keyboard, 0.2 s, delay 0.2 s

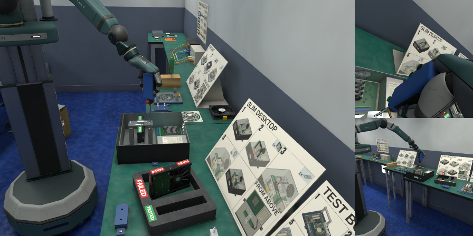R -94 407 998, 7 100 -4, 89 -8 -44, 35, tips 13 17 124, 26 66 126, 5 68 125. Base. Camera 661, 1 47 88, 100 -2 0

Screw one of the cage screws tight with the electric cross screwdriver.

> x16 index 0 2 1
